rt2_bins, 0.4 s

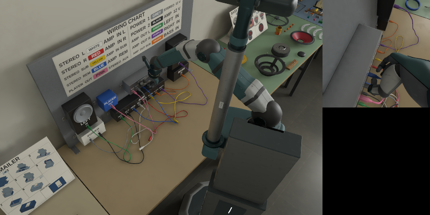R 265 642 202, -36 61 -70, 62 -40 -67, 11, tips 17 28 107, 18 66 107, 6 43 73. Base. Camera -711 147 1326, 60 23 -77, 36 -93 0

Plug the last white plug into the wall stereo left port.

0 137 114 145 128 128 123 227 128 128 128 128 128 128 128 128 128 128 128 128
